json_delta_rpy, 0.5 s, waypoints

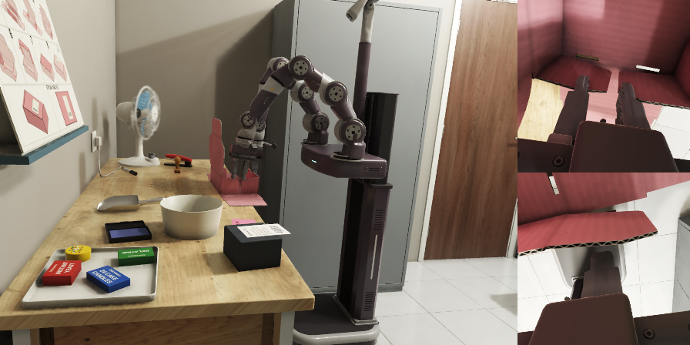R 360 -151 895, 3 2 -100, 2 -100 -2, 0. L 478 116 938, 13 0 -99, -99 -2 -13, 31. Base. Camera 756 1655 1281, -22 -95 -20, -97 22 6

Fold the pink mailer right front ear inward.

{"right": {"position": {"x": 27.5, "y": -19.0, "z": -0.3}, "rotation": {"roll": 0.3, "pitch": 0.1, "yaw": 2.1}}, "left": {"position": {"x": -0.7, "y": 0.3, "z": -6.6}, "rotation": {"roll": -0.1, "pitch": 0.7, "yaw": 0.0}, "grip": 0.34}}
